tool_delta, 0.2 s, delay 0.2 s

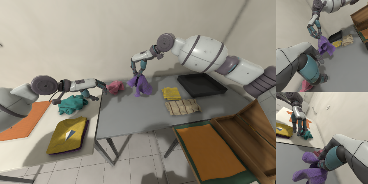R -9 322 540, -17 98 6, -92 -18 34, 0, tips 21 45 154, 30 65 155, 6 63 154. L -236 403 416, 30 93 24, -73 38 -57, 40, tips 21 -28 153, 30 -88 155, 6 -88 154. Base. Head -10 42. Camera 1414, 0 67 74, 100 0 0

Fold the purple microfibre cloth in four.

R502501516500500500500t505541482i498474487m501489494 L500518511492498497501t500500500i500501500m500500501 E500500
